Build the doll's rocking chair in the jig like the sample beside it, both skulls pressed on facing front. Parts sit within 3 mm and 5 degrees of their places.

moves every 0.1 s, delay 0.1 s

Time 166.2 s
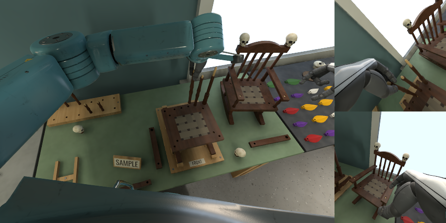C557 R622604341458591496493501600039t515509624i515584625m506544575e622568252 L521597350499600499499499400006t516465624i524446625m507443626e449553313

hold
hold
L500503499501500500500
L500505498502500501500
L500506498502500501500
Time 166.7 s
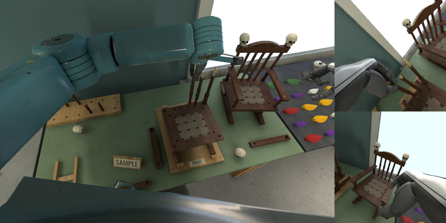C557 R622604341458590496493501600039t515509624i515584625m506544575e622568252 L521598350499600500499500400006t516465624i524446625m507443626e449553312

L500506498502500501500
L500506499
L500506499
L500506500
L500506500
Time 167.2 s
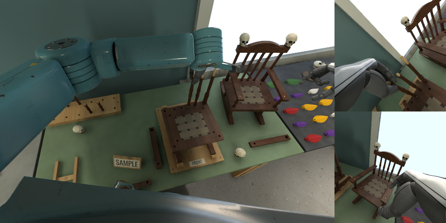C557 R622604341458590496493501600039t515509624i515584625m506544575e622568252 L521601350498600502499502400006t516465624i524446625m507443626e449555312

L500506500
L500505500
L500503500
hold
hold
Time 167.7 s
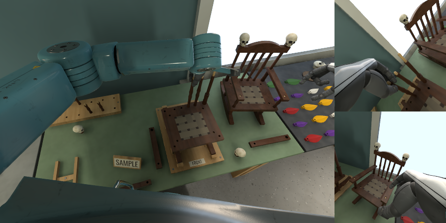C557 R622604341458590496493501600039t515509624i515584625m506544575e622568252 L521603350498600502499502400006t515466624i524446625m507443626e449556312

hold
Lt499499500
Lm500501500
Lt500501500i500499500m500499500
Lt500501500i500498500m500498500
Lt500502500i500497500m500497500
Lt500503500i500497500m500497500
Lt500506500i500492500m500493500
Li500491501m500493500
hold
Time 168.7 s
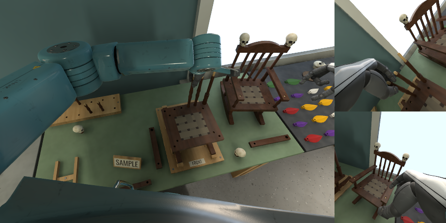C557 R622604341458590496493501600039t515509624i515584625m506544575e622568252 L521603350498600502499502400014t515469624i524442625m507439626e449556312

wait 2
Li500499500
hold
L500498500
L500496500
L500490500
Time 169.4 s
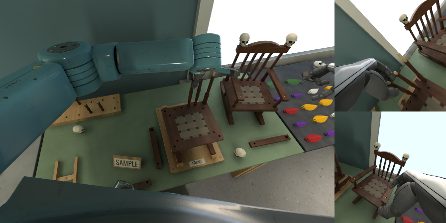C557 R622604341458590496493501600039t515509624i515584625m506544575e622568252 L521603350498600502499502400024t515472624i524434626m507433626e449556312

L500484500
L499478501
L497476501
L491481501e492488504
L483488503e483491504
